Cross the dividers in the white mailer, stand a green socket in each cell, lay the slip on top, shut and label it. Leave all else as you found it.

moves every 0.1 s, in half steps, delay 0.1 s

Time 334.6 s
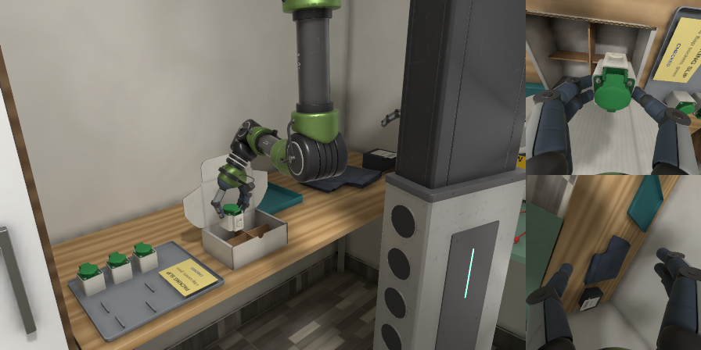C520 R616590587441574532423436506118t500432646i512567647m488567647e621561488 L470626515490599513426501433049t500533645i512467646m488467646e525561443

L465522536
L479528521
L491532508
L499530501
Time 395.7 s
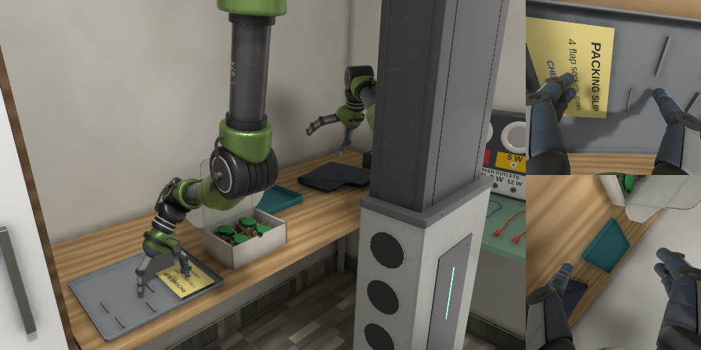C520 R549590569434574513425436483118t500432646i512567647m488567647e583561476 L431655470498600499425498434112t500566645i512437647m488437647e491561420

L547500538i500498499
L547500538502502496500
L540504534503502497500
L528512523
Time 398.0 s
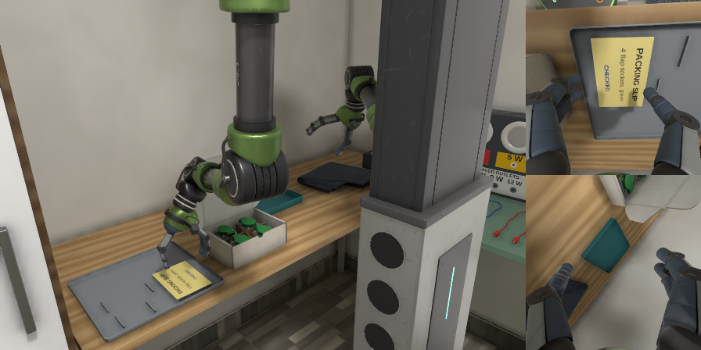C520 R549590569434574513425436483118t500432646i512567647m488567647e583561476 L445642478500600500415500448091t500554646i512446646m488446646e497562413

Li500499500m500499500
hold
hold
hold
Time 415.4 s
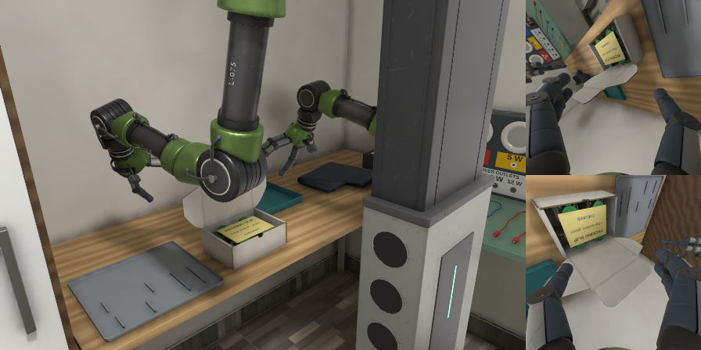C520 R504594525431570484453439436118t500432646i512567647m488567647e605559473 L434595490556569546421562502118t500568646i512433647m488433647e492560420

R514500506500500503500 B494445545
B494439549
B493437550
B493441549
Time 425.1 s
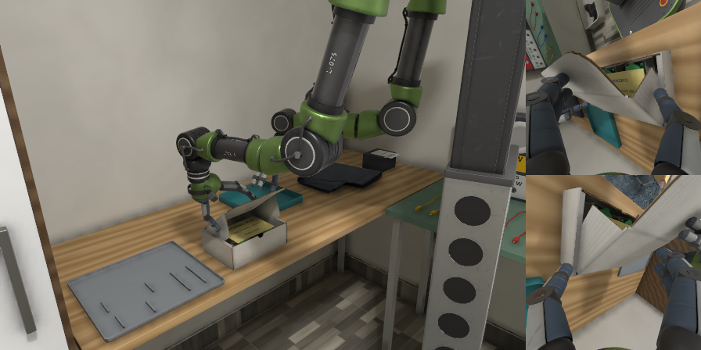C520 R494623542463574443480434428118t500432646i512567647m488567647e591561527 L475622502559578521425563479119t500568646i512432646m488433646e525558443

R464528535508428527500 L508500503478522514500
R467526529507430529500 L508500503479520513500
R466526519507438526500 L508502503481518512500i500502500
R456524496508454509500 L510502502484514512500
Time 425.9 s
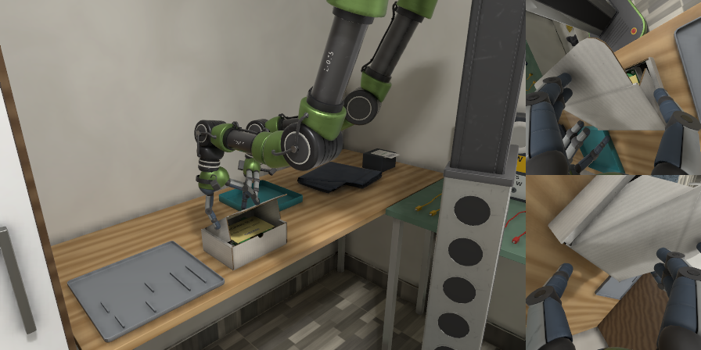C520 R480632541493576435525439425118t500432646i512567647m488567647e566553535 L477622503549587494414548483117t500568646i512435647m488433646e526557448

R466516453505488485500 L507500499490508509500
R481512461499488493500 L507498499493504507500i500499500
R492510467494488500500 L509494498496502504500
R497508476 L515486490497502503500i500499500
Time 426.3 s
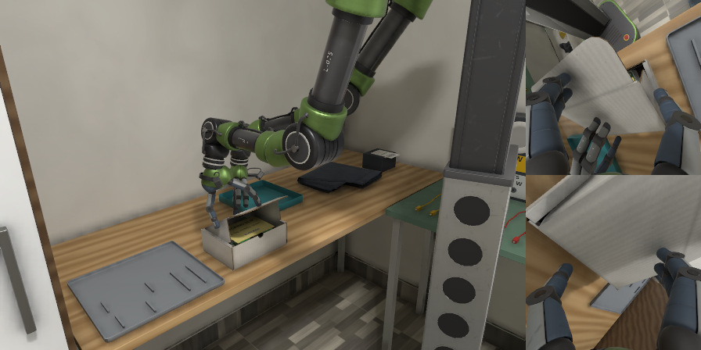C520 R476635534502577436525438426118t500432646i512567647m488567647e556547535 L478622502545588488411543483118t500568646i512433647m488433646e527557449

R500504484497494503500 L520478480
R501502492 L526480466499502501500
L528486456
L530494449497502500500
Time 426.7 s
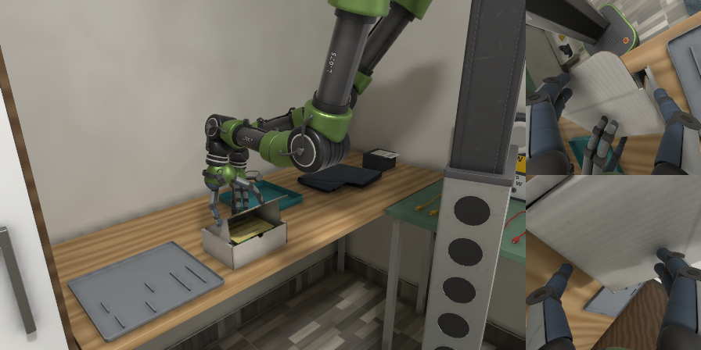C520 R475636532503576435528437428118t500432646i512567647m488567647e555547535 L481620498544589487411542484118t500568646i512433647m488433646e531559445

L527500449
L522512459494502500500
L516520473
L509518486
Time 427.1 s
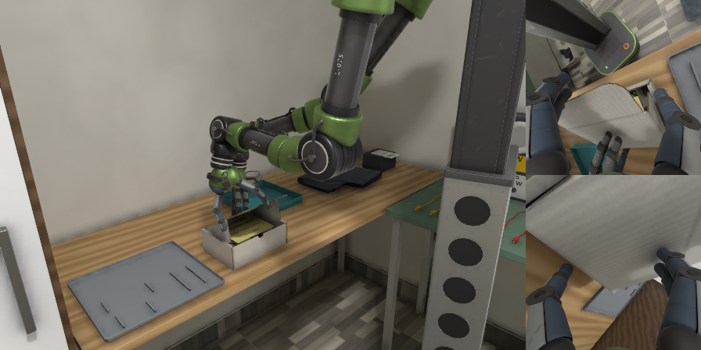C520 R475636532503576435528437428118t500432646i512567647m488567647e555547535 L485621492545588485411542484118t500568646i512433647m488433646e535560440

hold
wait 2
L501500499
hold
L500504500
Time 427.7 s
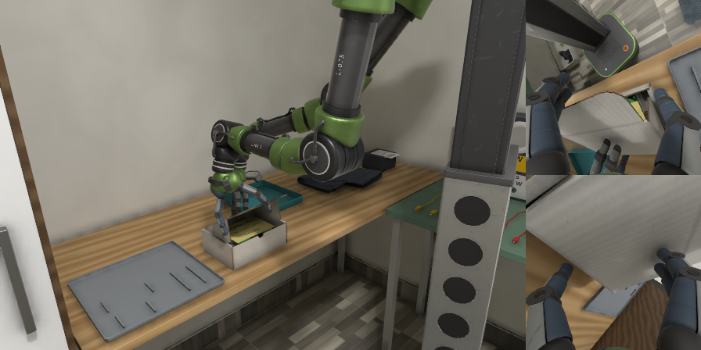C520 R475636532503576435528437428118t500432646i512567647m488567647e555547535 L485622491544588484411542484118t500568646i512433647m488433646e535560440

Ri500499500 L498512504499500501500
L497520505498500504500
L498528504498500507500
L499532501499500514500
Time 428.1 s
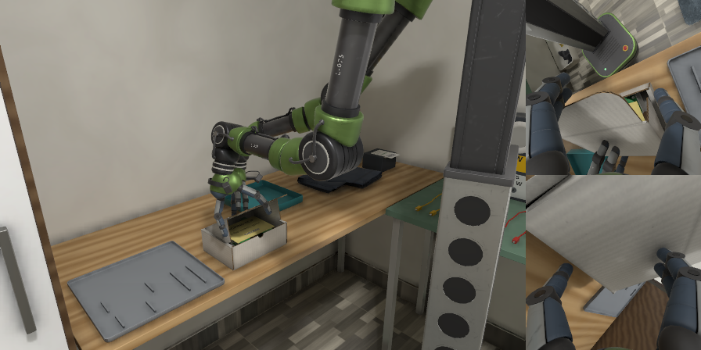C520 R475636532503576435528437428118t500432646i512567646m488567647e555547535 L484624491544588484410541483118t500568646i512433647m488432646e535560440

L499536501500498521500
L496540504504496531500m500504502
L494544508508494539500
L488544516513494545500m500506503
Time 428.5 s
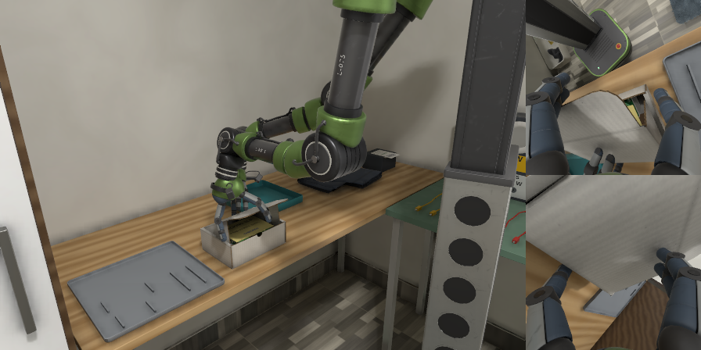C520 R475636532503576435528437427121t500429645i512567646m488567647e555547535 L484630491534593484406531483121t500568646i512433647m488428645e538561437

R504500496t500505501 L482540524517494546500m500508503
Rt500508503 L474530531522494542500m500510503
Rt500513504 L471520536525492537500m500512504
R509504489497500497500t500518506 L468508539527492530500m500514504
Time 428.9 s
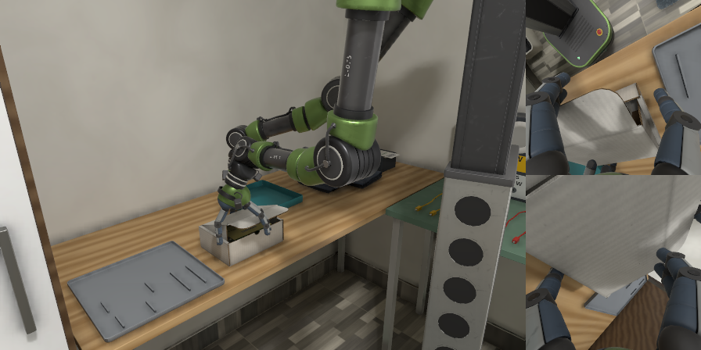C520 R474635533502577437529439426126t500419640i512567646m488567647e555547535 L481636494512599493402511485122t500568646i512433647m488426644e543562432

Rt500521507 L468498539526492523500m500514504
R512506487501500499500t500522507 L470490535526492517500m500512504
R515510487510498502500t500522507 L474488531525492513500m500512503
R518512484519498507500t500519505i500492503 L480488520521494508500
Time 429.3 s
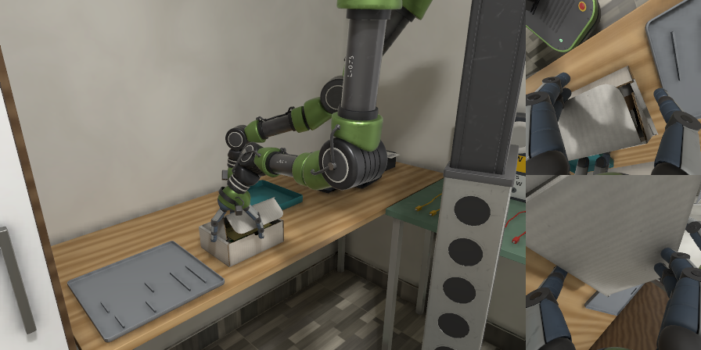C520 R474635533502577436528438426124t500430645i512576643m488567647e555547535 L476638499500600507401501484118t500568646i512433647m488433647e544562430

R519516486524498509500t500515504i500487505 L491490511
R514512485523498511500t500510502i500486505 L501494499m500505501
R510508491518498508500t500507501i500486504 L509494489501496499500m500503501
R509508492512500505500t500505501i500486504 L512492481496498498500m500502500
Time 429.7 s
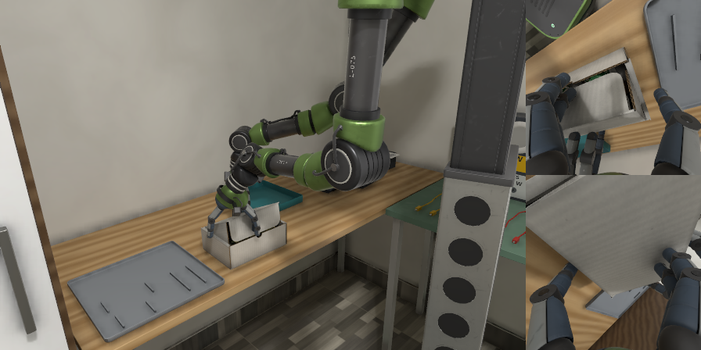C520 R476637532500584445531448420114t500439648i512573645m488567647e562551531 L475637501497599514401499483115t500568646i512433647m488439648e545562429

Rt500504501i500485504 L516490473493498498500m500501500
R504504496504500502500t500502500 L519488461490498498500m500499499
Rt500501500i500487503 L521486452487498498500m500495499
Rt500499499 L520488456487500498500m500494499
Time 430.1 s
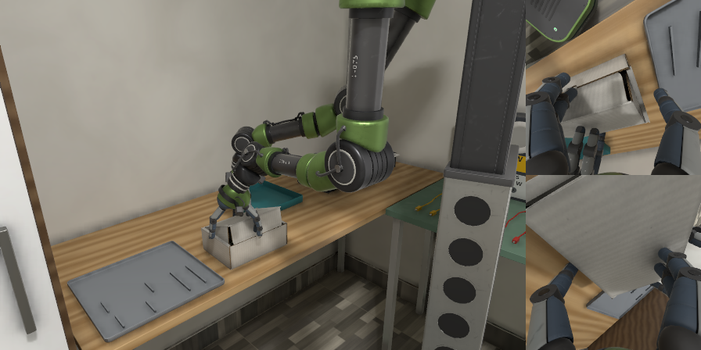C520 R477638531499585448532451419112t500439647i512569646m488567647e563552530 L477636496498599510402500482115t500568646i512433647m488439648e548562426

R504504496t500498499 L513492470490500498500m500495499
Rt500497499i500487503
Rt500497499 L503498495
R503504497504500502500t500496499i500487503
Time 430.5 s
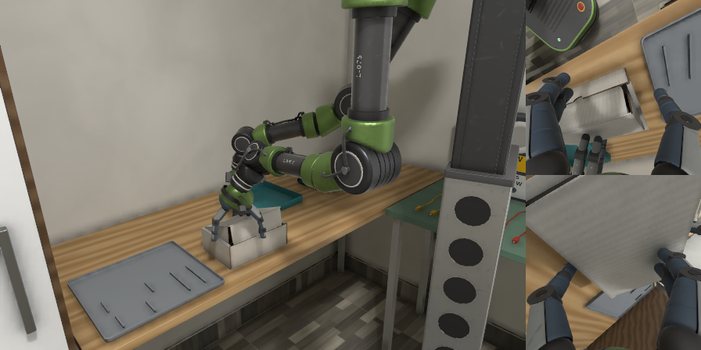C520 R477638531499585448532451419114t500436646i512568646m488567647e563552530 L479634491499600505402500482118t500568646i512433647m488434647e549562424

hold
Rt500497500
R503506497
R503508497505498503500t500499500
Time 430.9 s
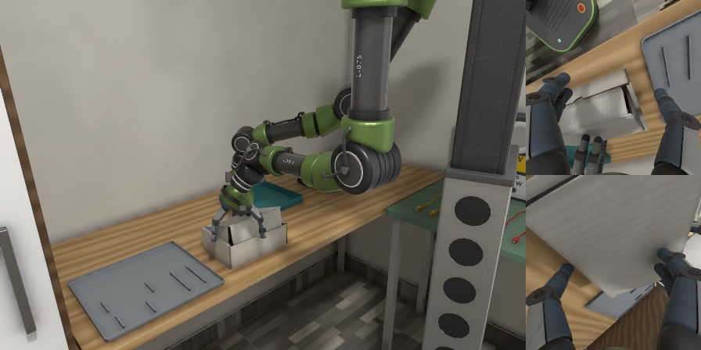C520 R477637531499585448532451419118t500432646i512567646m488567647e563552530 L479634491499600505402500482118t500568646i512433647m488433647e549562424

R501510499507498505500
hold
R503510497i500486504
Ri500484504
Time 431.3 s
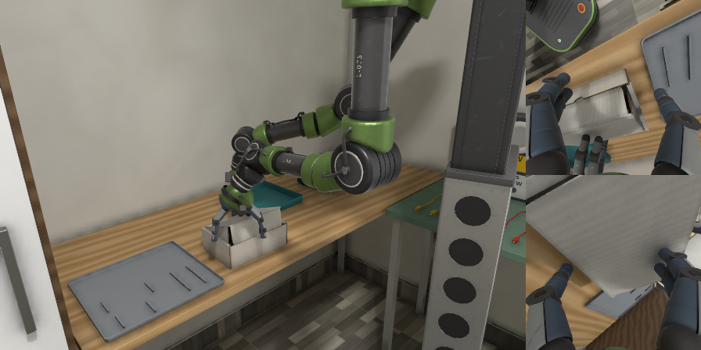C520 R476638531498586449533452419119t500432646i512569646m488567647e563552530 L479634491499600505402500482118t500568646i512433647m488433647e549562424

hold
hold
R503500497504500502500i500488503
R500492500501500501500i500491502
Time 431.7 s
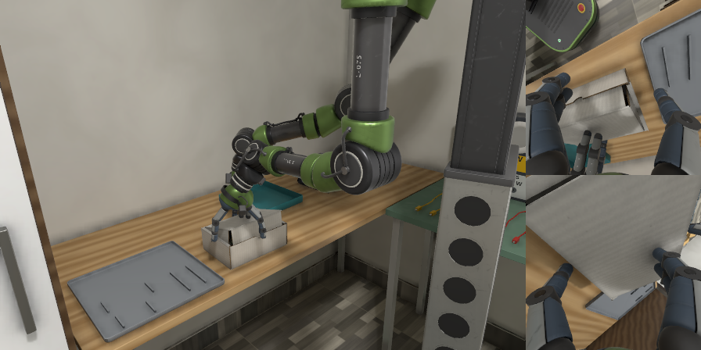C520 R477639531498586449534453419115t500432646i512561648m488567647e563552530 L479634491499600505402500482118t500568646i512433647m488433647e549562424

R501490501500500500500i500493502
R500490503497500500500i500496501
Ri500502500
Ri500509498
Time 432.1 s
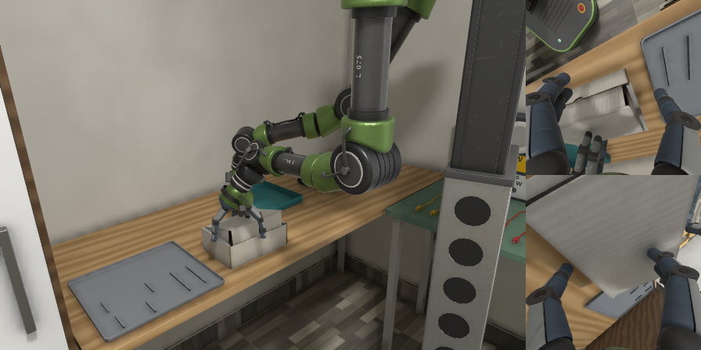C520 R476637531499586449533452419112t500432646i512556650m488567647e563552530 L479634491499600505402500482118t500568646i512433647m488433647e549562424

Ri500510497
Ri500508497
Ri500505498
hold
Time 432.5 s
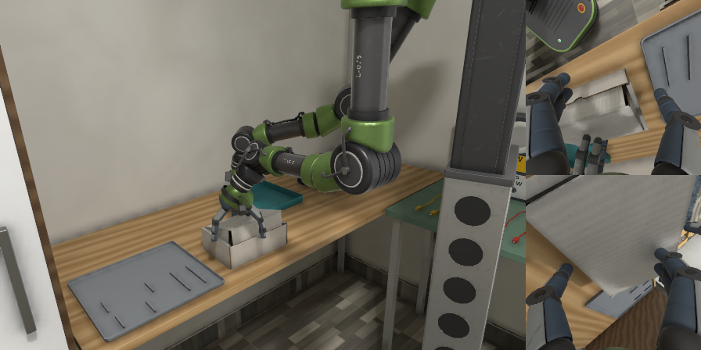C520 R476637531499586448533452419117t500432646i512566647m488567647e563552530 L479634491499600505402500482118t500568646i512433647m488433647e549562424

R501500499501500501500
R501506499504498502500
R503510497505498503500
R503512497508498503500
R503514497511502504500
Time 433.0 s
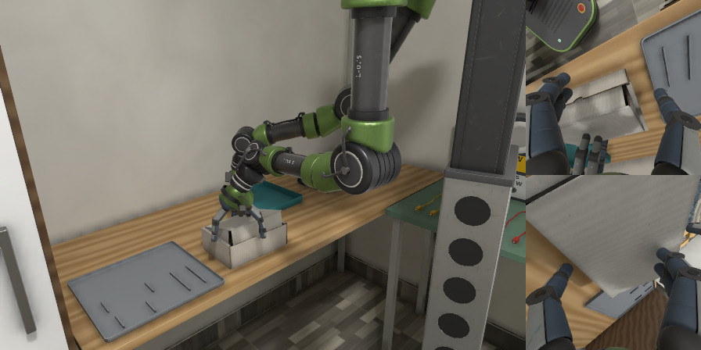C520 R476638531498587450534453418118t500432646i512567647m488567647e563552529 L479634491499600505402500482118t500568646i512433647m488433647e549562424

R504512499511504504500
R507514499513506502500
R508516501514508501500i500498501
R508516501514510501500
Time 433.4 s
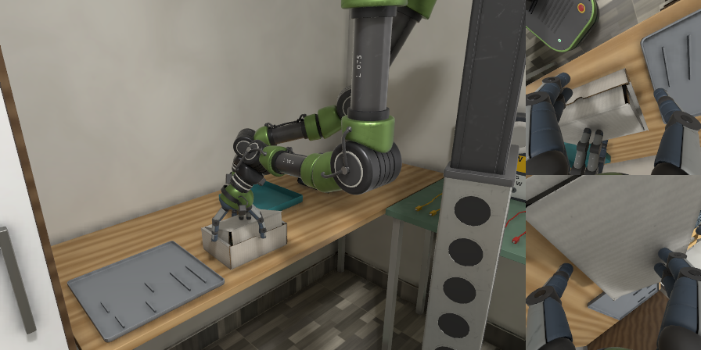C520 R476640532496589455534459415119t500432646i512569646m488567647e565553528 L479634491499600505402500482118t500568646i512433647m488433647e549562424

R508516501514510501500
R508516501514510501500i500495502
R508516501514510501500
R507516502516510500500i500494502
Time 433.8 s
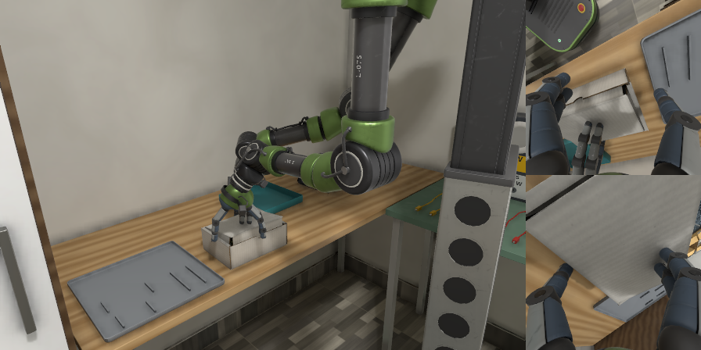C520 R477643532494592462529465411119t500432646i512570646m488567647e566553527 L479634491499600505402500482118t500568646i512433647m488433647e549562424

R507516502514508501500i500493502
R506516500515508502500
R506514500515508502500i500492502
R506514500515508502500i500492502
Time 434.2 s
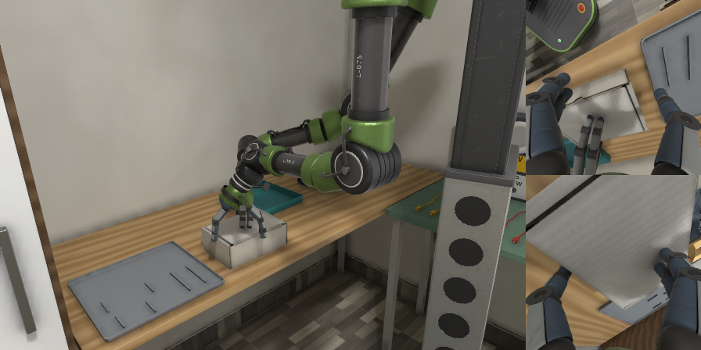C520 R478645532492595469525471408119t500432646i512570646m488567647e567554525 L479634491499600505402500482118t500568646i512433647m488433647e549562424

R506514500514506501500i500491502
R506514500511504501500
R501500499497498500500i500489503
Ri500487504
